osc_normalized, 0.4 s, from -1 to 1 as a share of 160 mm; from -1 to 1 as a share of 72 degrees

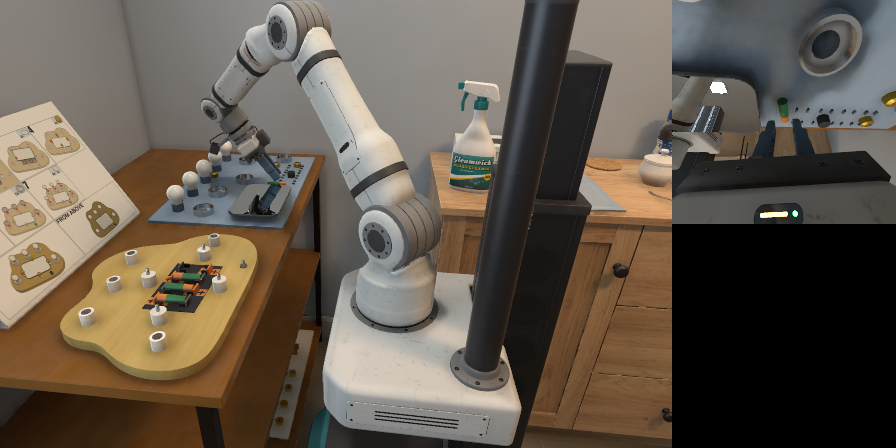R 387 -397 826, -56 -11 -82, 21 -98 -1, 24. Base. Camera 78 702 1261, 12 -88 -46, -99 -13 0

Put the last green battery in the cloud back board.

[0.016, -0.006, -0.105, 0.000, 0.000, 0.007, 0.57, 0.000, 0.000, 0.000]
